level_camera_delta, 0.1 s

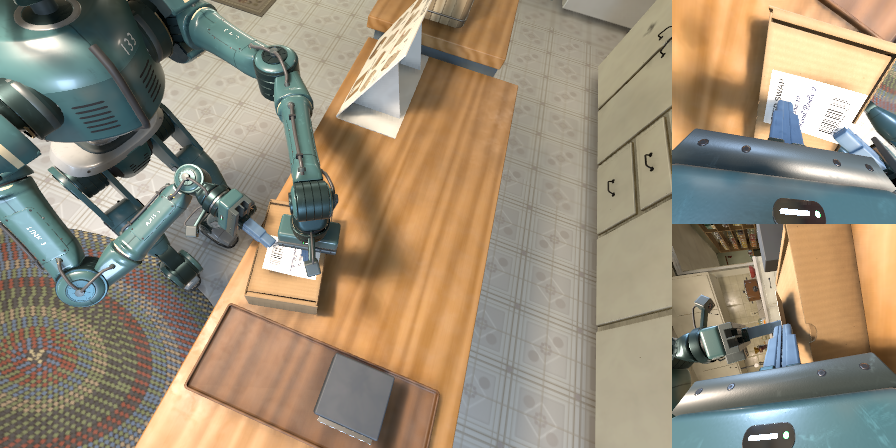R -88 666 300, 80 22 -56, -24 97 4, 0. L -2 672 272, -1 100 -5, -99 0 14, 0. Base. Camera 762, 8 88 46, 100 -9 0

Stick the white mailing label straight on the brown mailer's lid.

R499499500500500500515 L500511500500500500500 B500500500
